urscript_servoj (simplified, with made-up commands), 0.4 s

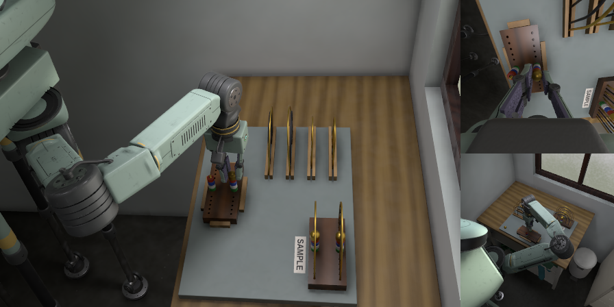R joints 39 113 -85 123 -68 82 162, 579 171 108, 0 0 -100, 98 19 0, 18. Torso joints 555. Base. Camera 1046 -574 1126, -36 57 -74, 90 43 -10
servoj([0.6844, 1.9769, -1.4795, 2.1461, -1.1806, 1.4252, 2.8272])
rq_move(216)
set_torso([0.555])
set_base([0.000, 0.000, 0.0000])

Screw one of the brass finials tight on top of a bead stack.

servoj([0.6831, 1.9752, -1.4815, 2.1461, -1.1825, 1.4255, 2.8213])
rq_move(195)
